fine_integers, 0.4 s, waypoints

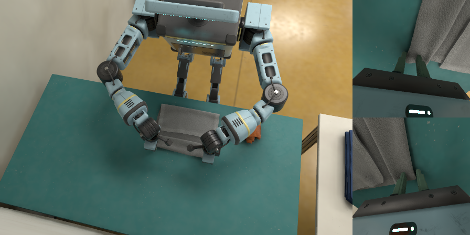R 592 -115 847, -3 0 -100, 100 -1 -3, 26. L 602 141 844, -1 0 -100, -100 1 1, 26. Base. Camera 997 128 2106, -40 -13 -91, -21 98 -4
59218,-11505,84694,-22150,-21985,274,2608,60198,14067,84446,22096,-22241,-54,2623,0,0,0

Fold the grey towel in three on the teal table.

59188,-11471,83229,-22179,-22005,229,1976,60245,14000,83166,22128,-22276,-73,1916,23,9,2
